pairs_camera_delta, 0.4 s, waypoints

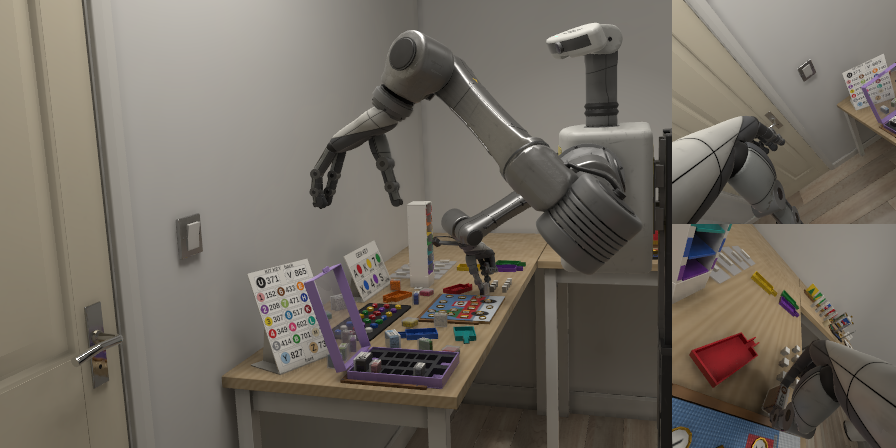R 449 183 2333, 22 97 4, 59 -17 79, 17, tips 15 27 134, 16 73 135, 7 47 76, -11 44 68. L 39 -41 1219, 6 99 16, 93 0 -37, 104, tips 9 10 133, 25 -112 135, 7 -113 135, -11 -113 131. Base. Camera 609, -6 -99 -16

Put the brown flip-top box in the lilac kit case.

R: position x=-1 y=-23 z=-4 grip=-15 thumb thumb_x=+1 thumb_y=+12 thumb_z=-2 index index_x=+2 index_y=-11 index_z=-2 middle middle_x=+0 middle_y=+0 middle_z=-5 ring ring_x=+0 ring_y=+1 ring_z=-5 | L: position x=+0 y=+0 z=+0 rotation rx=+0.0 ry=+0.0 rz=+0.1 | base forward=+0 left=+0 turn_left=+0.0
